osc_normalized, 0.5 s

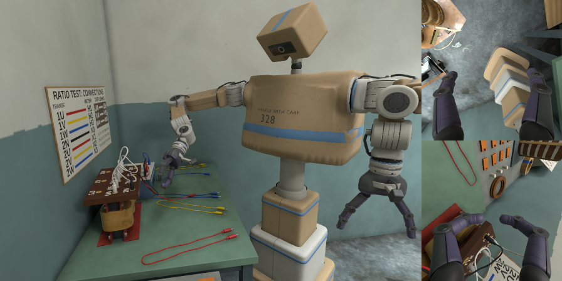R 480 -249 201, 76 29 -58, 44 43 79, 25, tips 0 -21 130, 0 21 130. L 251 331 182, 0 0 -100, 47 -88 0, 126, tips 0 75 146, 0 -74 147. Base. Camera 880 400 531, -69 -69 -23, -70 71 -3

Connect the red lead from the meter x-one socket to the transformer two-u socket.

[-0.147, -0.008, -0.101, -0.388, -0.060, 0.552, 0.60, 0.000, 0.000, 0.000, 0.000, 0.000, 0.000, 0.000, 0.000, 0.000, 0.000, 0.000, 0.000, -1.00, 0.000, 0.000, 0.000, 0.000, 0.000, 0.000, 0.000, 0.000, 0.000]
